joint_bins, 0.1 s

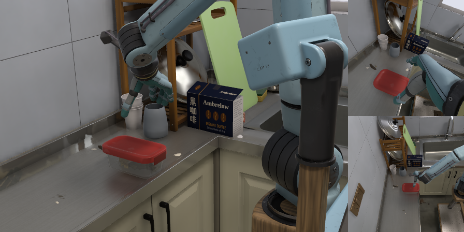R joints -60 -1 -49 130 -57 53 145, 684 -113 186, 38 -1 -93, 0 -100 1, 96, tips 15 -17 120, 21 108 123, 4 111 123, -13 112 119, -28 109 99. Torso joints 495. Camera -47 798 582, 54 -77 -34, -83 -56 -3

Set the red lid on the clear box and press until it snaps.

128 128 128 128 128 128 128 254 128 128 128 128 128 128 128 128 128 128 128 128 128 128 128 128
